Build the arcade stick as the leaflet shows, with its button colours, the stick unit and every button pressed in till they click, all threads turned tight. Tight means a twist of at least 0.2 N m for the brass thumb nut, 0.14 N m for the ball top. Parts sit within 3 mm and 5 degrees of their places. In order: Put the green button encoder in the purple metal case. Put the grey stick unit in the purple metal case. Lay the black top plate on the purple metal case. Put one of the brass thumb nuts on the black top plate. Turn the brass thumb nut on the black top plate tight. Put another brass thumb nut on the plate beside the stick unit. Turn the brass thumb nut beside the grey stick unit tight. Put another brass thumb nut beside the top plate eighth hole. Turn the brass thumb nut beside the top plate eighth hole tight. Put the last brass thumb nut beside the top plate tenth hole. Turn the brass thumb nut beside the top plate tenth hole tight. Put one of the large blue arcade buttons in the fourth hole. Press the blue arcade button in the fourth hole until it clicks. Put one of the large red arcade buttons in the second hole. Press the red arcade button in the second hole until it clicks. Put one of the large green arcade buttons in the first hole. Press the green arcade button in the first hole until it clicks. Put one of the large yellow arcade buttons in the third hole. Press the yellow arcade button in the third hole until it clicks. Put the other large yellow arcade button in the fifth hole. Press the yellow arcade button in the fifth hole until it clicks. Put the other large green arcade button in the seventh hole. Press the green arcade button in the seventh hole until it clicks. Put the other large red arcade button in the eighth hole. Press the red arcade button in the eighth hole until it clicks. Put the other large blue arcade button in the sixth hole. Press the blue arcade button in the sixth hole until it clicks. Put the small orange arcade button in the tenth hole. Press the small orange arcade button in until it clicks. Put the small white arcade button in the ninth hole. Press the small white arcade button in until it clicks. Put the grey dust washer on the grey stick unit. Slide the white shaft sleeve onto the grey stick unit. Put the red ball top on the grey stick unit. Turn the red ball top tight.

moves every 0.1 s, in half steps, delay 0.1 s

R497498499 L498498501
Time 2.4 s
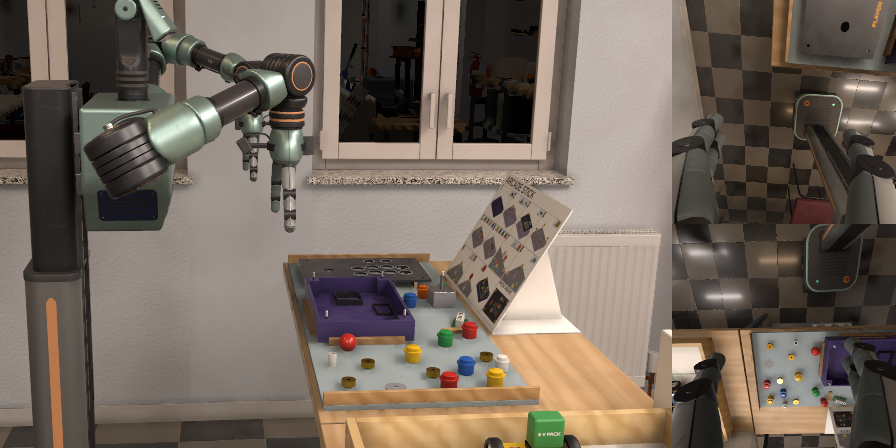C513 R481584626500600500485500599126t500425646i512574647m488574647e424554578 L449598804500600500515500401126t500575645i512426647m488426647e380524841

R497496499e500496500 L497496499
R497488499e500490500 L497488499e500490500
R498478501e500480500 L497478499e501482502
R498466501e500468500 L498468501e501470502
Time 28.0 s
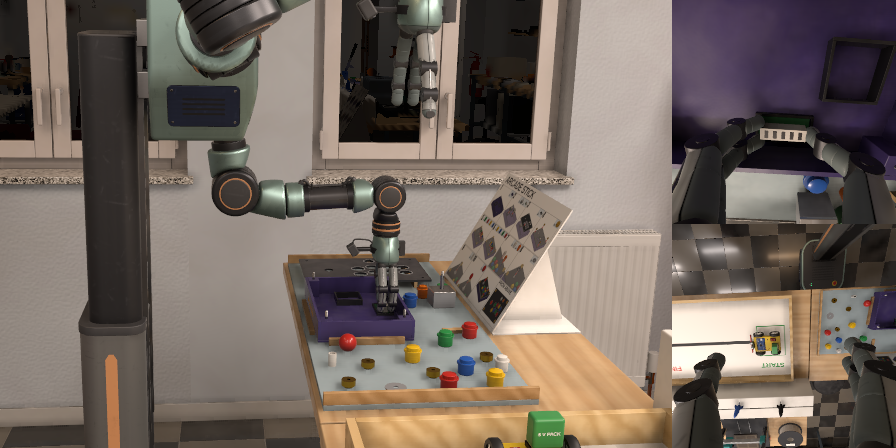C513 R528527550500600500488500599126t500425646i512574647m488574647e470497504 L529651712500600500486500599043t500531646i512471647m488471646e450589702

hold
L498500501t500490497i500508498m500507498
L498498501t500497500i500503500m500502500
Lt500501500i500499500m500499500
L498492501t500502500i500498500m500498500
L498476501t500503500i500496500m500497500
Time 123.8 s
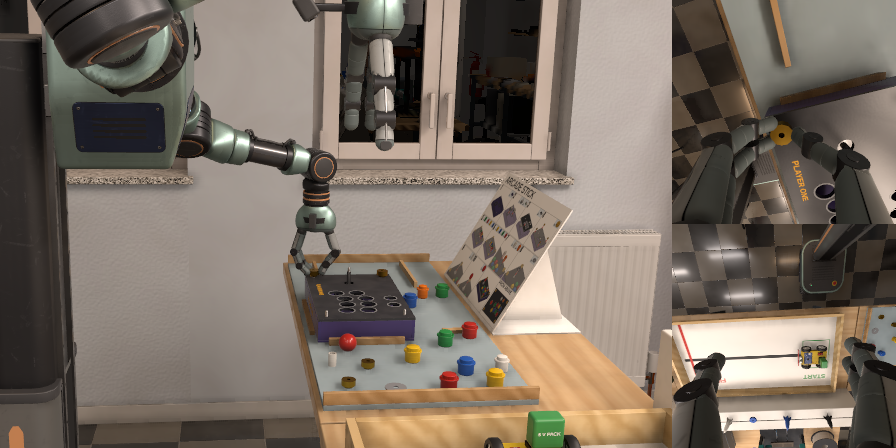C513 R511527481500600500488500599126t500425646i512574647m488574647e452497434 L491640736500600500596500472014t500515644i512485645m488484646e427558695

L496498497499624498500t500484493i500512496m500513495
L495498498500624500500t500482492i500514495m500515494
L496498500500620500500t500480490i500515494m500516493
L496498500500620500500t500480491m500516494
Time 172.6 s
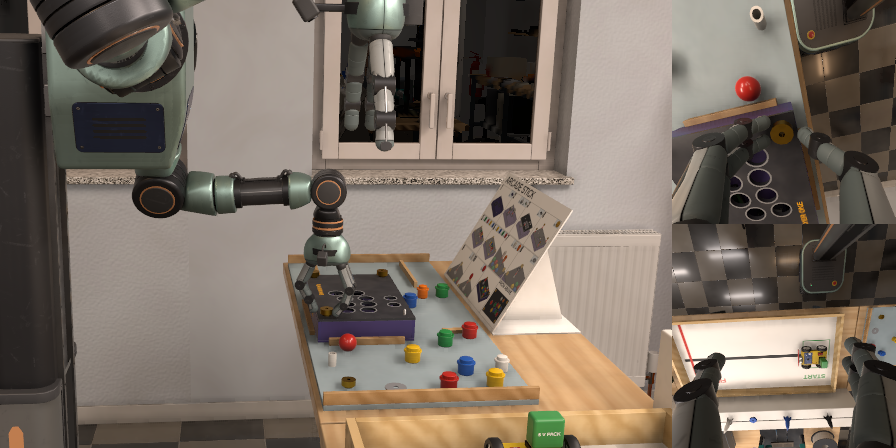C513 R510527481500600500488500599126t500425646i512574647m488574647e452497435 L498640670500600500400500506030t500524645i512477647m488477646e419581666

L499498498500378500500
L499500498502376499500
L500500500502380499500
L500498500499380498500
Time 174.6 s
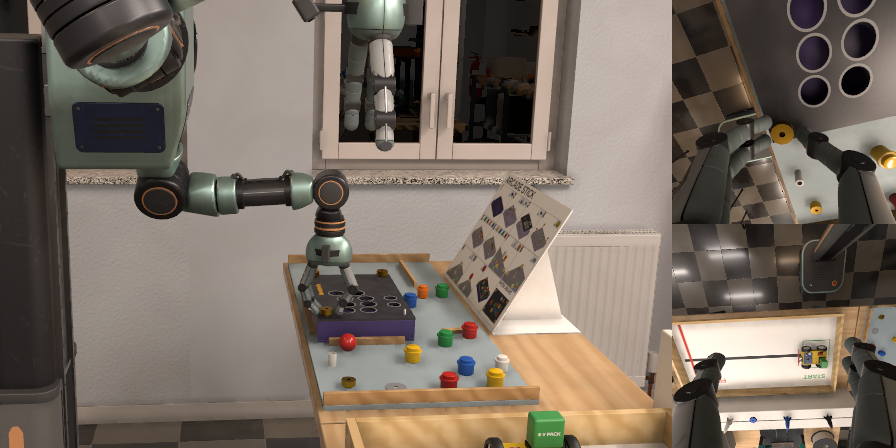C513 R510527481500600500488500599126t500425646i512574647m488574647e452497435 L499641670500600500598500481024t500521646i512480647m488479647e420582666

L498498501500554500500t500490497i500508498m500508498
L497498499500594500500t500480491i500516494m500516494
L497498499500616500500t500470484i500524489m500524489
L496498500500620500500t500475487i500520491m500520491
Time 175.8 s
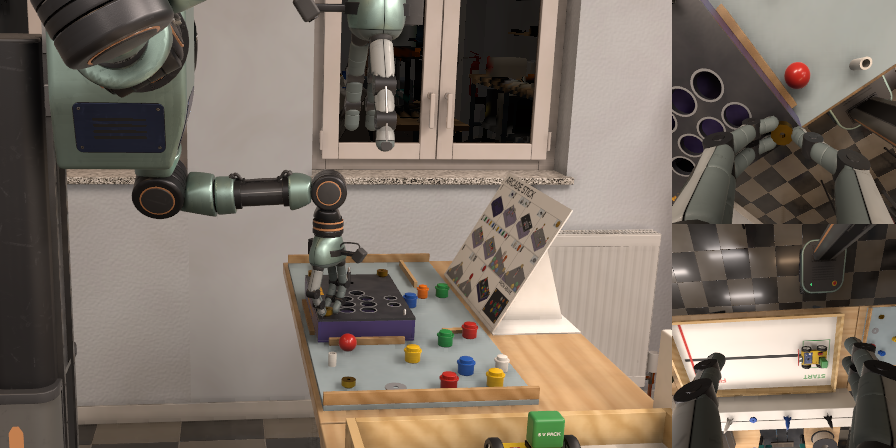C513 R511527481500600500488500599126t500425646i512574647m488574647e452497434 L499641670500600500437500423014t500516644i512486646m488485646e419581666

L498498505502624499500t500483492
L498498505502620499500
L498498505500620500500
L500498504500622500500
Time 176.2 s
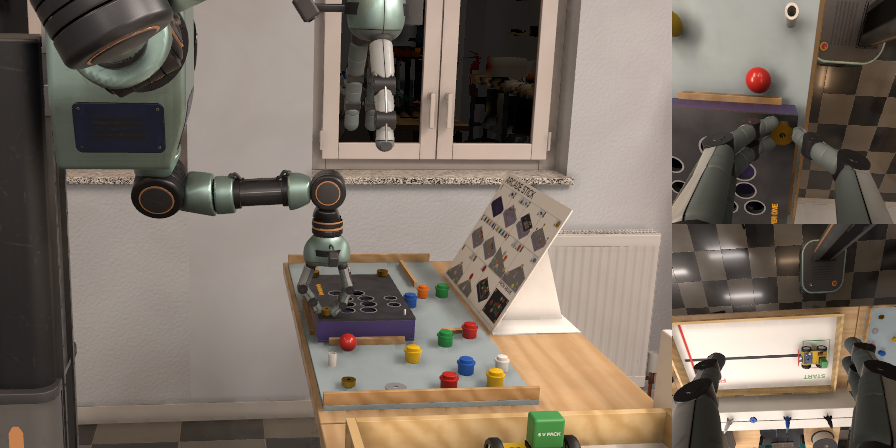C513 R510527481500600500488500599126t500425646i512574647m488574647e452497434 L498641670501600500400501497014t500516644i512486646m488485646e419581666

L500498504500624500500
L500498504502622499500
L502498504502622499500
L502498504500622500500
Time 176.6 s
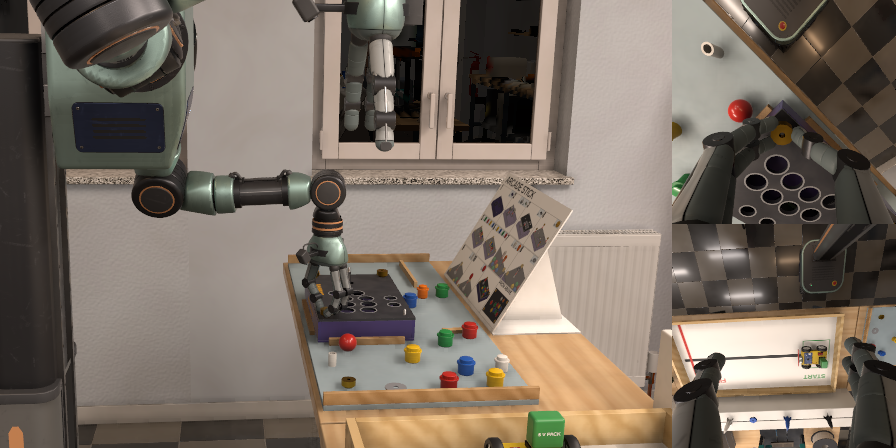C513 R510527481500600500488500599126t500425646i512574647m488574647e452496435 L498641671500600500432500574014t500516644i512486646m488485646e419581667

L504498503500620500500
L503498501500624500500
L503498501502620499500
L502498499500622500500
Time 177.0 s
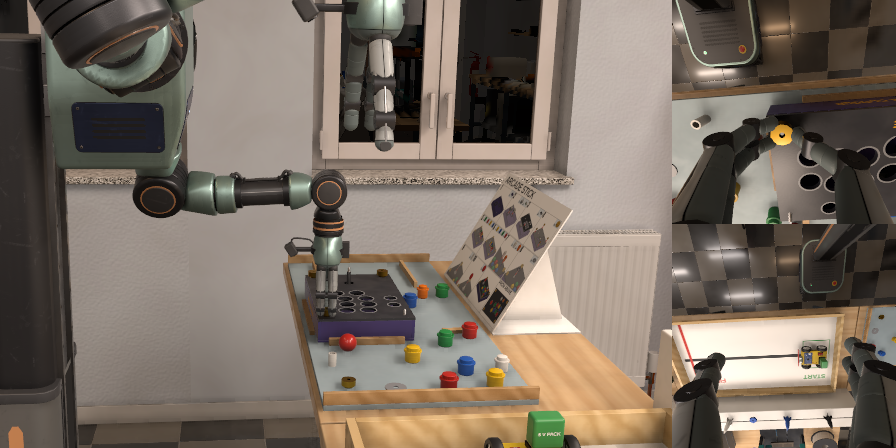C513 R510527481500600500488500599126t500425646i512574647m488574647e452496435 L499641671500600500511500599014t500516644i512486646m488485646e419581667

L502498499500624500500
L502498499500620500500
L499498498499620498500
L499498498499588498500
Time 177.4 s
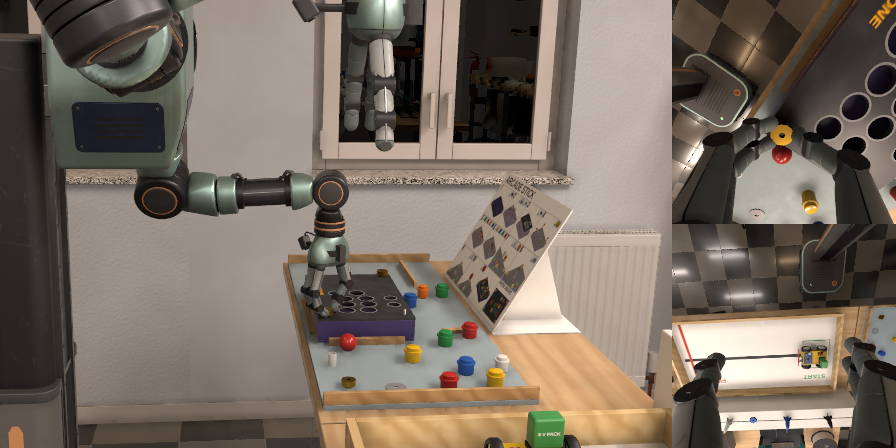C513 R510527481500600500488500599126t500425646i512574647m488574647e452496435 L499641671500600500583500557014t500516644i512486646m488484646e420582666

L499498498500542500500
L499498498502510499500
hold
hold
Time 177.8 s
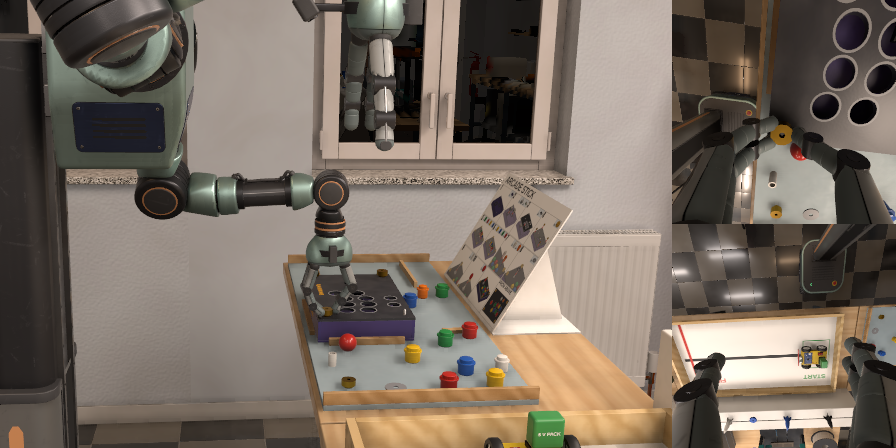C513 R510527481500600500488500599126t500425646i512574647m488574647e452496435 L499641671500600500598500520014t500516644i512486646m488484646e420582666

L498498501500496500500t500484494i500512496m500512496
L498498501500492500500t500493497i500506498m500505498
L498498501500490500500t500501500i500499500m500499500
L498500501500482500500t500502500i500498500m500499500
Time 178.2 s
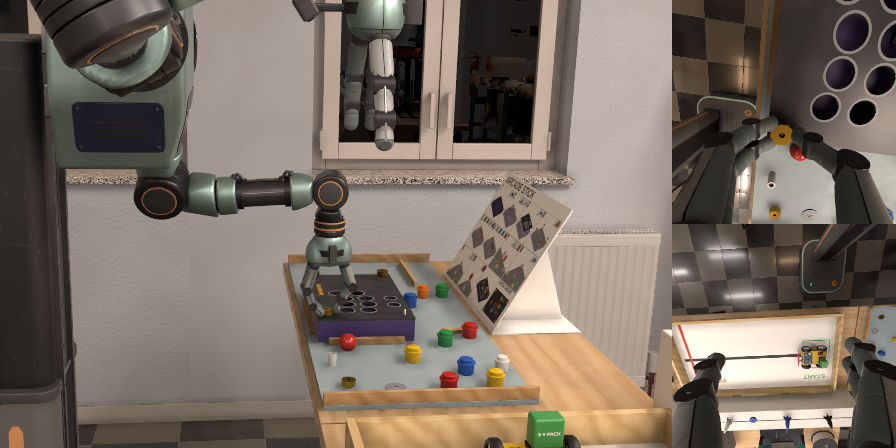C513 R510527481500600500488500599126t500425646i512574647m488574647e452496435 L499641671500600500598500522014t500516645i512486646m488484646e420582666

L498500501499446498500t500503500i500497500m500498500
L498500501499406498500t500504500i500496500m500497500
L496498502500384500500m500497500
L496498502500378500500i500498500
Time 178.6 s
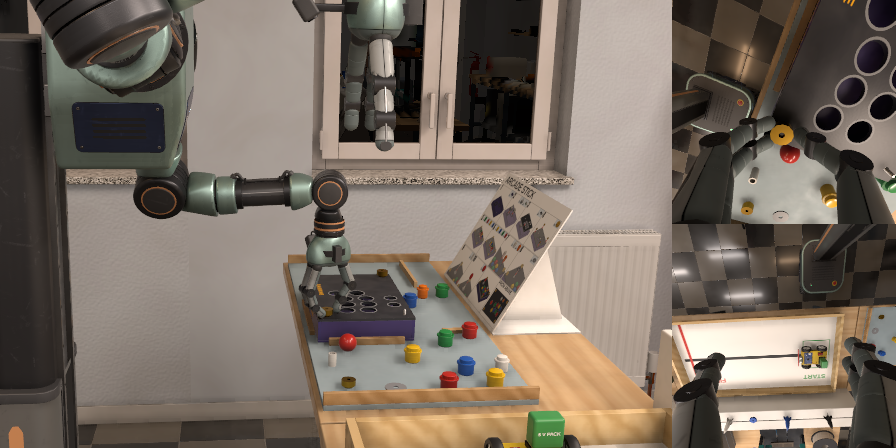C513 R510527481500600500488500599126t500425646i512574647m488574647e452496434 L499641671500600500584500555021t500520645i512482646m488481646e420581666

L496498502500378500500i500497500m500498500
L496500502500380500500t500502500i500497500m500498500
L495500503500378500500t500502501
L496498500500380500500
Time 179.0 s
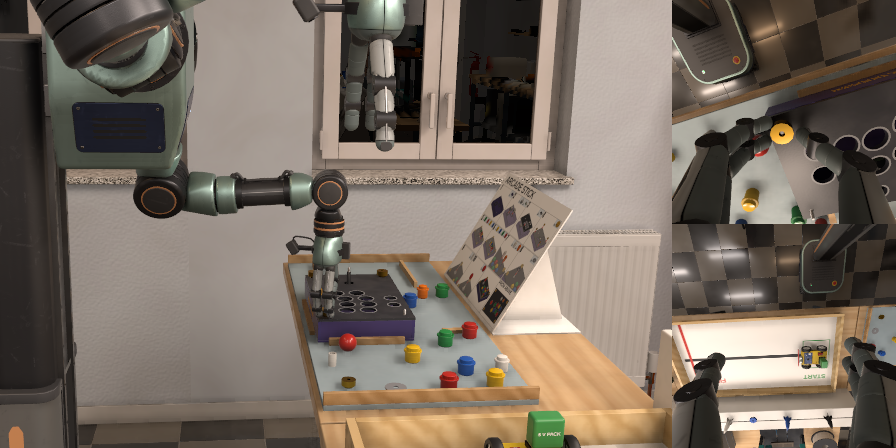C513 R511527481500600500488500599126t500425646i512574647m488574647e452497434 L499641671500600500513500599026t500522645i512479646m488479646e420581666

L496498500499378498500
L497498499499378498500t500501500
L496500500500380500500
L496500497500380500500
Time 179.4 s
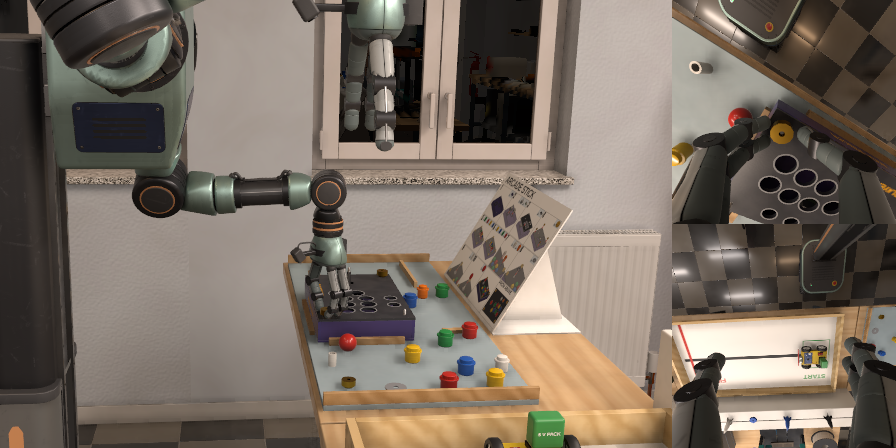C513 R510527481500600500488500599126t500425646i512574647m488574647e452497434 L499641671500600500433500575029t500524646i512478646m488478646e419581667

L496500497500378500500
L497498499499376498500
L497498499499380498500
L497498499500378500500
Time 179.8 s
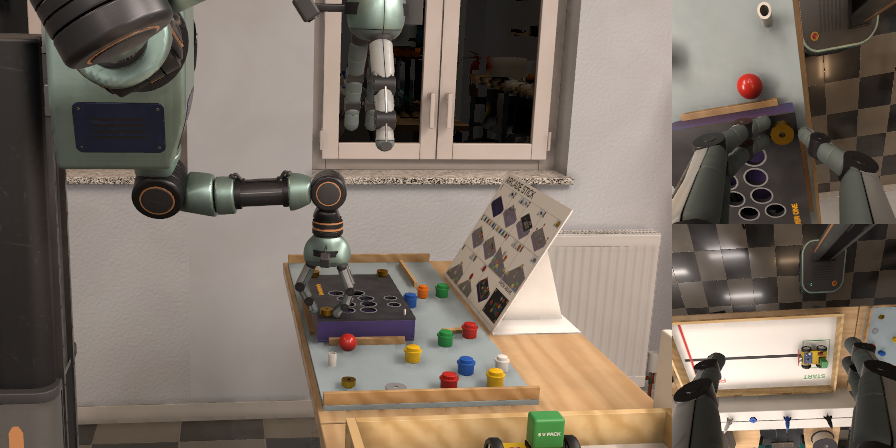C513 R510527481500600500488500599126t500425646i512574647m488574647e452497435 L498641670500600500400500499030t500524645i512478646m488478646e419581666

L499498498500380500500
L502498499500378500500
L500498500499378498500
L500500500499376498500
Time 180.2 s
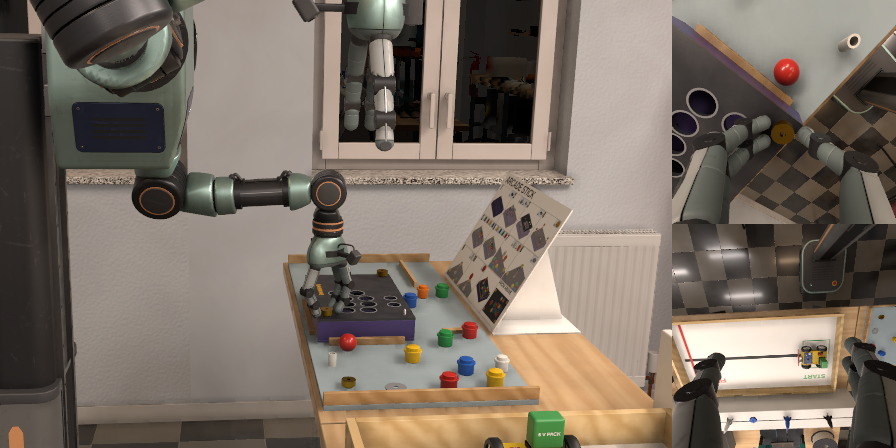C513 R510527481500600500488500599126t500425646i512574647m488574647e452497435 L499641670500600501435500424030t500524645i512478646m488478646e419582666

L500500500500380500500
L500498500500380500500
L500498500500378500500
L498498501499380498500
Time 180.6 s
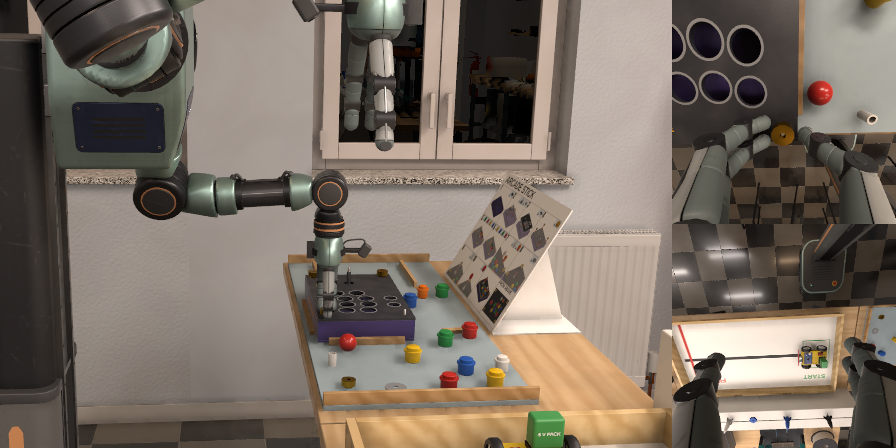C513 R510527481500600500488500599126t500425646i512574647m488574647e452497435 L499641670500600500515500401030t500524645i512478646m488478646e420582665

L499500503499376498500
L499498503500378500500
L499498503500380500500
L499498503500414500500
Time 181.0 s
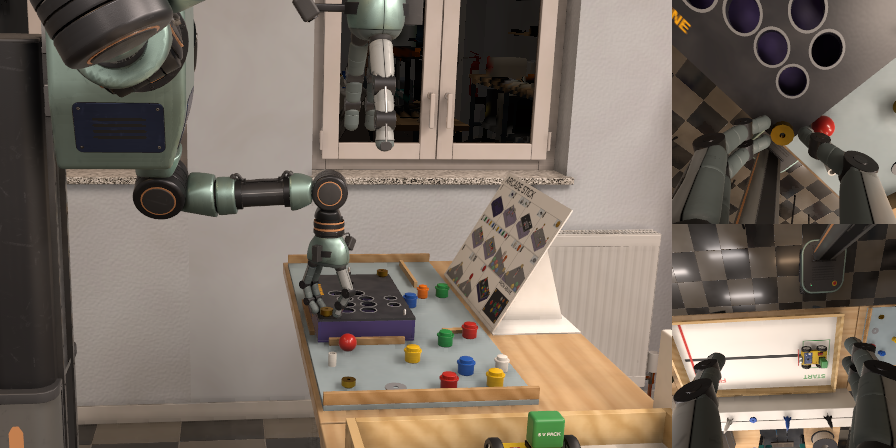C513 R510527481500600500488500599126t500425646i512574647m488574647e452497435 L499641670500600500585500447030t500524645i512477646m488478646e420582666

L498500501500458500500
hold
hold
L498498501500504500500t500499500i500501500m500501500
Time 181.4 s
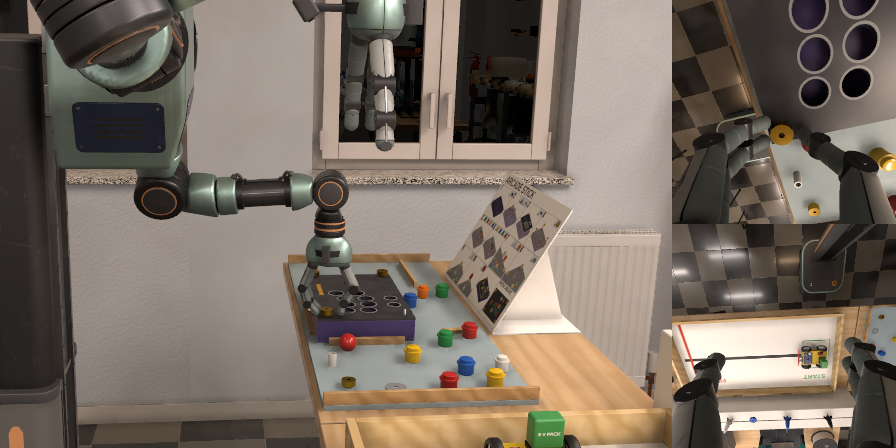C513 R510527481500600500488500599126t500425646i512574647m488574647e452497435 L499641670500600500599500483030t500524645i512477646m488478646e420582666

L498498501500508500500t500495500i500505500m500504500
L498498501500510500500
L498498501500518500500t500495500i500505500m500504500
L497498499500554500500t500496500i500504500m500504500
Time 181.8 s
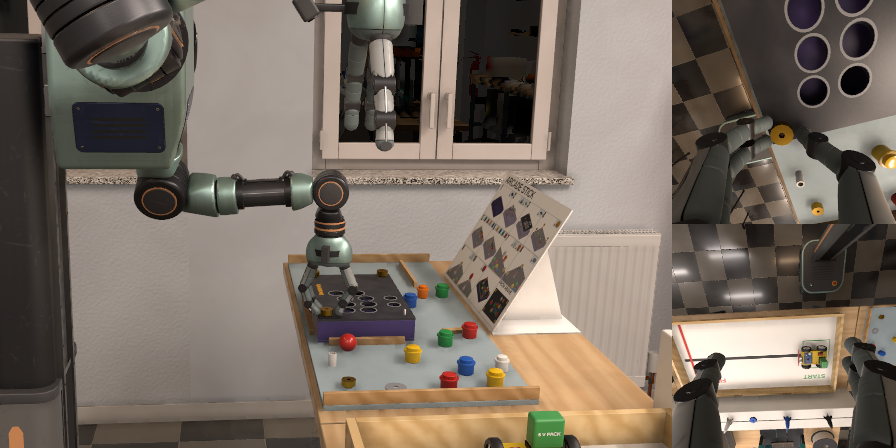C513 R510527481500600500488500599126t500425646i512574647m488574647e452497435 L499641670500600500598500479023t500521645i512481646m488480646e420582666

L497500499500594500500t500492497i500506498m500506498
L497500499499616498500t500481491i500514494m500514494
L497500499499620498500t500473485i500521490m500521490
L496498500500624500500t500475487i500519492m500519492
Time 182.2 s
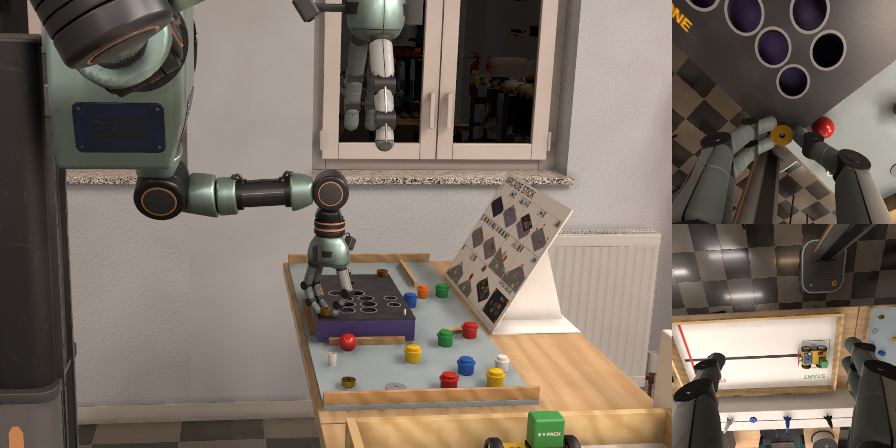C513 R510527481500600500488500599126t500425646i512574647m488574647e452497435 L499641670500600500573500431015t500516644i512485646m488484646e420582666

L496498500500622500500t500474486i500520491m500521491
L496498502500624500500t500477488i500518493m500518493
L496496502499624498500t500474487i500519492m500520492
L496496502499624498500
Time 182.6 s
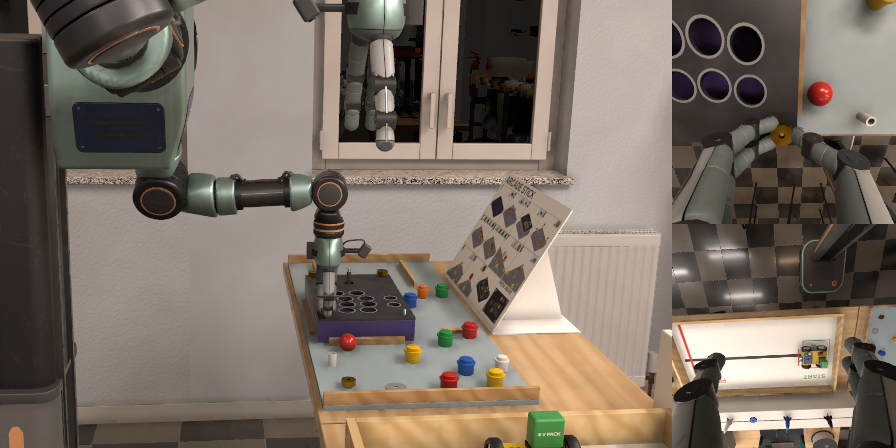C513 R511527481500600500488500599126t500425646i512574647m488574647e452497434 L499641670500600500496500400013t500515644i512486645m488485645e419582666

L497498504500620500500t500475487
L497498504502622499500t500476487i500518492m500519492
L497498504502622499500t500477489i500517493m500517493
L498498505500622500500t500478489i500516493m500516493
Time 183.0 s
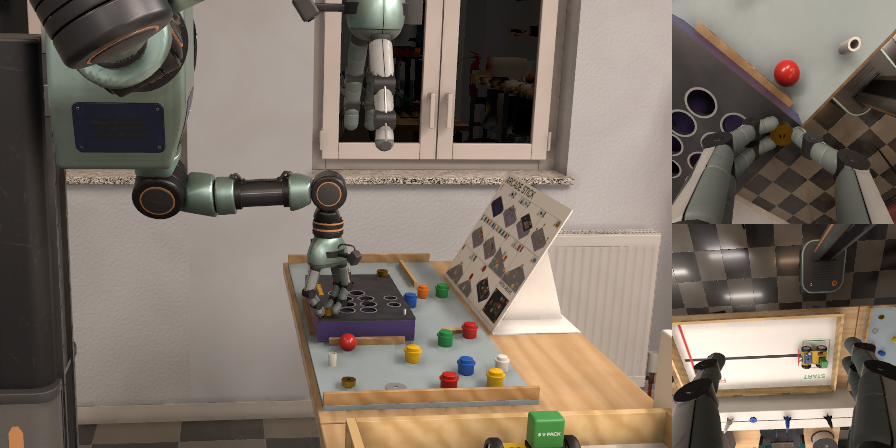C513 R510527481500600500488500599126t500425646i512574647m488574647e452496434 L498641670500600500421500438013t500515644i512486645m488485645e419581666

L498498505500620500500t500479490i500515494
L500498504500622500500m500515494
L500498504500620500500t500480490
L500498504500624500500i500515494
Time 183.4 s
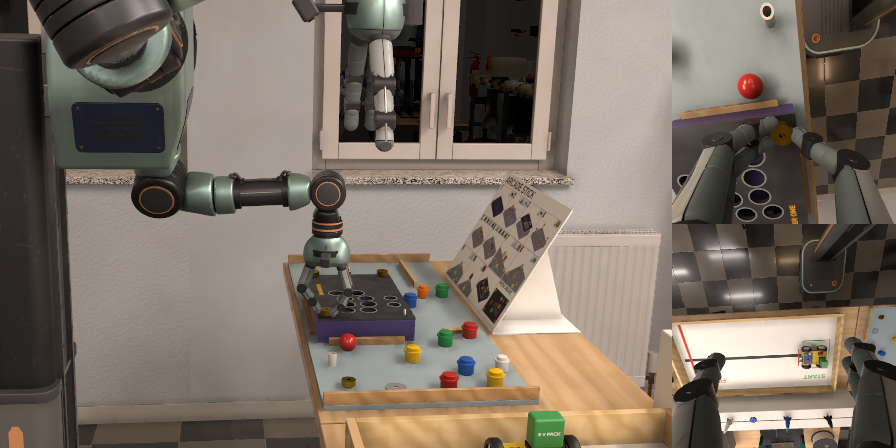C513 R510527481500600500488500599126t500425646i512574647m488574647e452496434 L498641670500600500402500518013t500516644i512486645m488485645e419581666

L502498504500624500500t500480491
L502498504500620500500
L501498502500622500500
L501498502500624500500t500481491i500514494m500514494
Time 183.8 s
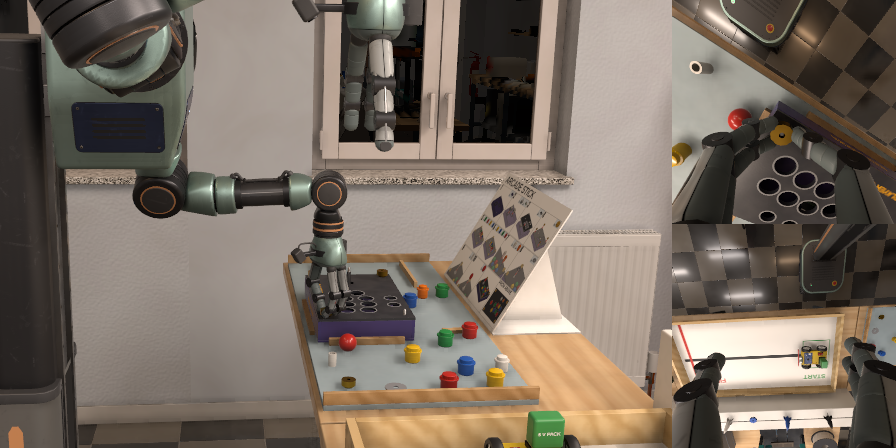C513 R510527481500600500488500599126t500425646i512574647m488574647e452496435 L498641671500600500449500586013t500516644i512486646m488485645e419581666

L503498501500624500500
L503498501499624498500
L500498500499620498500
L500498500502622499500
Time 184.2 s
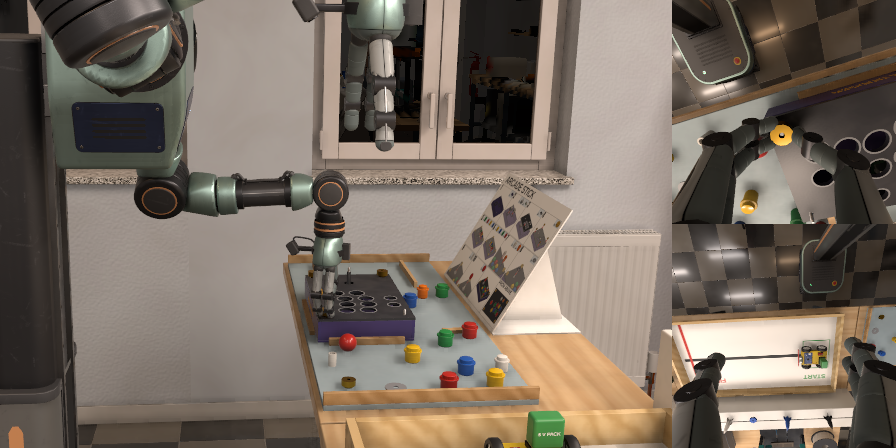C513 R510527481500600500488500599126t500425646i512574647m488574647e452496435 L499641671499600500533500595013t500516644i512485646m488485645e420581666

L502498499502622499500
L499498498500620500500
L499498498500586500500
L498498501500542500500
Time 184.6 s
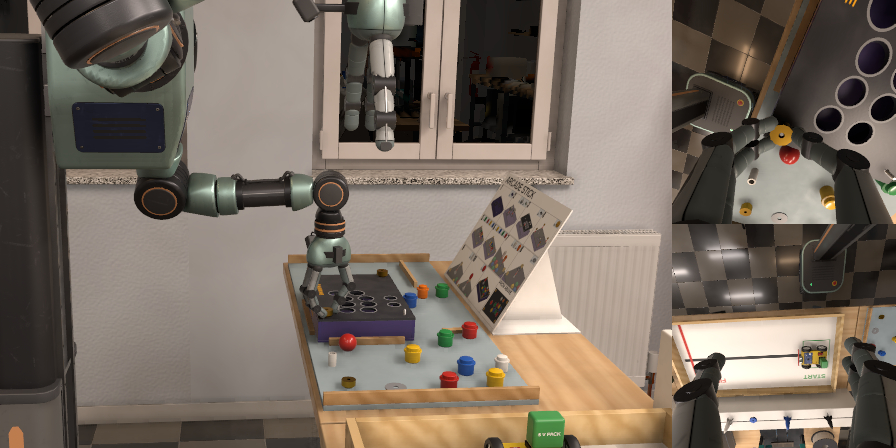C513 R510527481500600500488500599126t500425646i512574647m488574647e452496435 L499641671500600500593500538014t500515644i512485646m488484645e420582666

L498498501t500485494i500511496m500512496
Lt500488495i500509497m500510497
Lt500489496i500508497m500509497
L498498501499496498500t500495498i500504499m500504499
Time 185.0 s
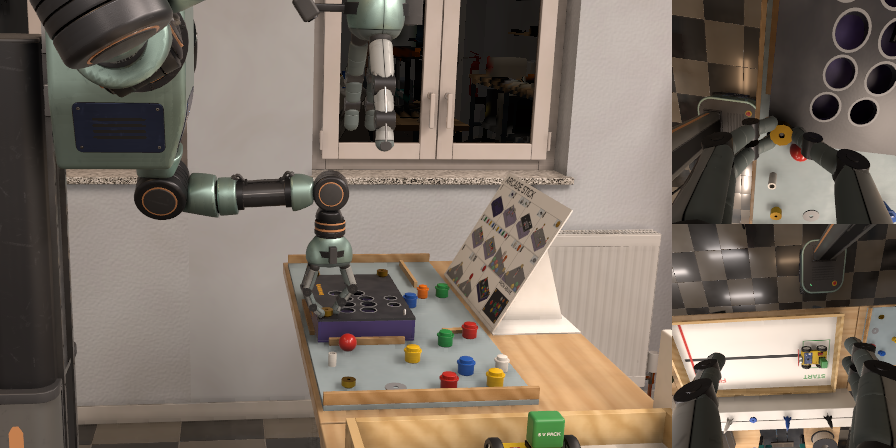C513 R510527481500600500488500599126t500425646i512574647m488574647e452496435 L499641671500600501598500520014t500516644i512485646m488484646e420582666

L498498501499494498500t500500499i500500499m500500499
L498498501500492500500t500501500i500499500m500499500
L498498501500488500500t500502500i500497500m500498500
L498498501500458500500t500503500i500496500m500497500
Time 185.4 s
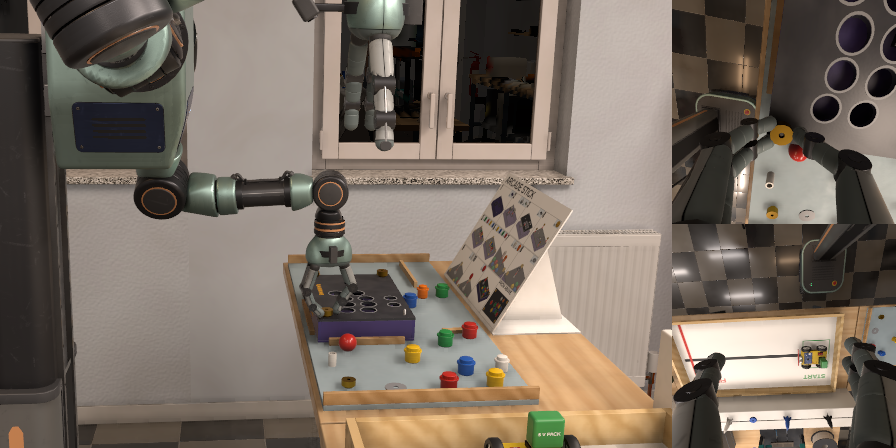C513 R510527481500600500488500599126t500425646i512574647m488574647e452497435 L499641671500600500597500525018t500518645i512484646m488482646e420582666

L498498501500416500500t500504500m500497500
L496498502500388500500t500503500i500497500
L496498502500378500500t500501500
L495498503500378500500t500501500i500498500m500499500
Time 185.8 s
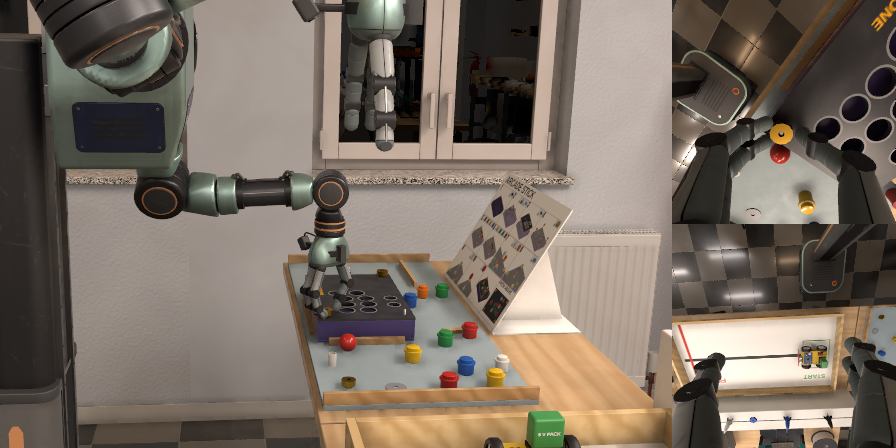C513 R510527481500600500488500599126t500425646i512574647m488574647e452497435 L499641671500600500567500574025t500521645i512480646m488479646e420582666

L496500502500378500500t500502500m500499500
L496500500499380498500i500498500m500498500
L496500500499378498500t500502501
L496498500500378500500
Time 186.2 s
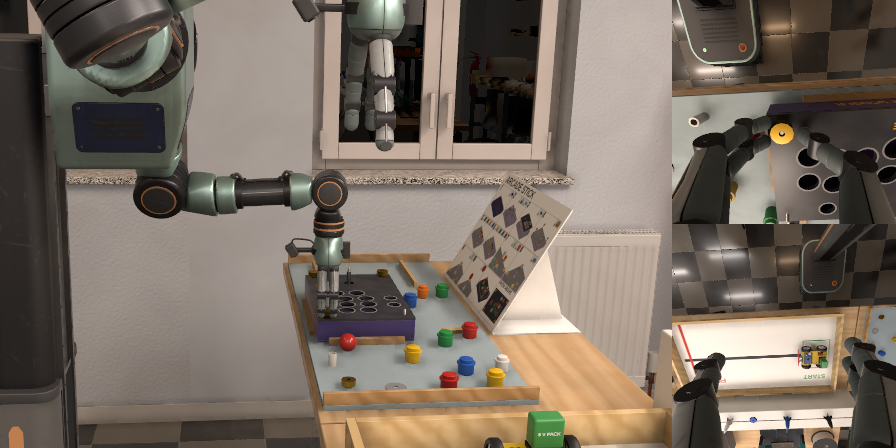C513 R510527481500600500488500599126t500425646i512574647m488574647e452497435 L499641671500600500488500599028t500523645i512478646m488478646e419581666

L496498500498376501500
L497498499500378500500
L497500499500378500500
L496500497500380500500
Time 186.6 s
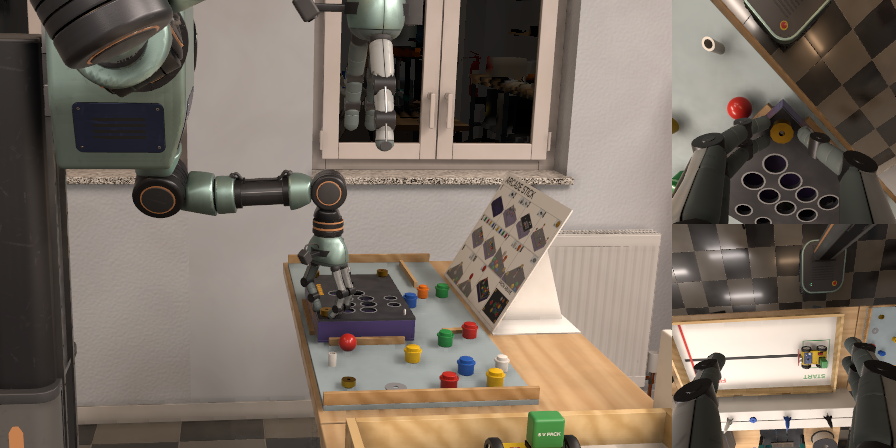C513 R510527481500600500488500599126t500425646i512574647m488574647e452497435 L499641671500600500416500555030t500524646i512477646m488477646e419581667

L497498499500380500500
L497498499500380500500
L499498498499378498500
L499500498499378498500
